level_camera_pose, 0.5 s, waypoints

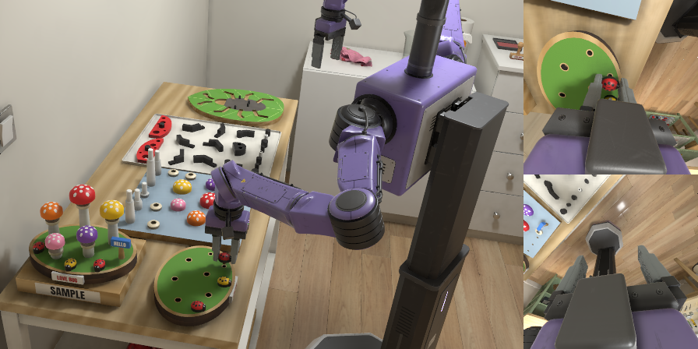R 242 624 1705, 0 100 0, 62 0 79, 94. L -12 918 1127, 0 100 0, 99 0 -15, 32. Camera 983, 4 52 85, 100 -8 0
R560656676500600500562500579094 L497730532500600500599500485032

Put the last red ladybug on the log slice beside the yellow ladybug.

L497735532500600500599500485000
